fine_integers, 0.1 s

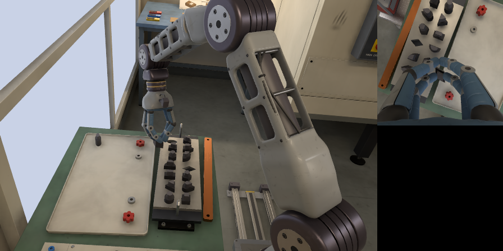R 602 -435 941, -14 35 -93, 92 38 1, 0, tips 18 -8 147, 18 5 147, -18 12 147, -18 -13 147. Base. Camera 576 342 1518, -7 -83 -56, -100 1 10
60158,-43547,94072,-15613,-23384,-3124,0,1830,-770,14662,1842,486,14672,-1842,1214,14678,-1842,-1320,14682,0,0,0

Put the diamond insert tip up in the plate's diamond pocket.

55138,-41152,94025,-12109,-25038,-2385,42,1830,-448,14541,1842,31,14418,-1842,713,14481,-1842,-740,14474,1,0,0
